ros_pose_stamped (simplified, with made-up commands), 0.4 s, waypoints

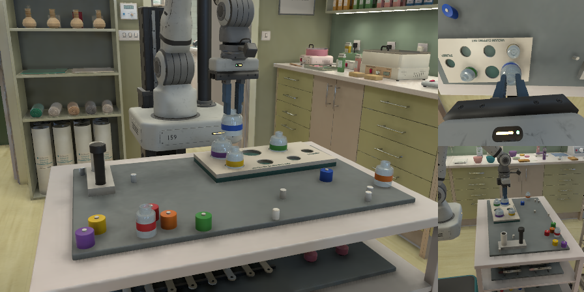R 457 39 164, 0 -1 -100, 9 -100 1, 19. Base. Camera 1320 -330 351, -89 35 -29, 36 93 1
pose: {position: {x: 0.4568, y: 0.0386, z: 0.1637}, orientation: {x: 0.999, y: 0.043, z: -0.002, w: 0.005}}
gripper: {position: 0.0188}
base: {forward: 0.0000, left: 0.0000, turn_left: 0.000}

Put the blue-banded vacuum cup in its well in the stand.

pose: {position: {x: 0.4226, y: 0.1054, z: 0.1282}, orientation: {x: 0.999, y: 0.043, z: -0.003, w: 0.002}}
gripper: {position: 0.0155}
